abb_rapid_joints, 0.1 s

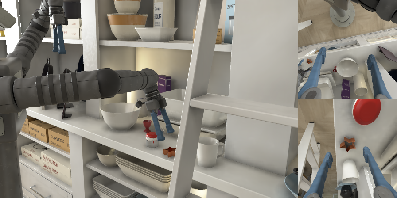R joints 96 9 -102 65 -133 103 -113, 685 -74 97, 26 -24 -93, 67 74 0, 93. L joints 152 52 -94 117 -88 141 -149, 259 221 444, 0 0 -100, -20 98 0, 124. Camera 283 -1184 534, 27 93 -23, 96 -28 0
T_ROB_R: MoveAbsJ [96.0,8.8,-102.1,65.3,-133.1,103.4,-112.7], vmax, fine, tool0;
T_ROB_R: g_MoveTo 93.2;
T_ROB_L: MoveAbsJ [151.9,51.7,-94.2,116.9,-88.5,141.4,-148.9], vmax, fine, tool0;
T_ROB_L: g_MoveTo 124.0;

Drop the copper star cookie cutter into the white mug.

T_ROB_R: MoveAbsJ [93.4,8.7,-102.4,63.2,-133.6,100.7,-112.5], vmax, fine, tool0;
T_ROB_R: g_MoveTo 89.2;
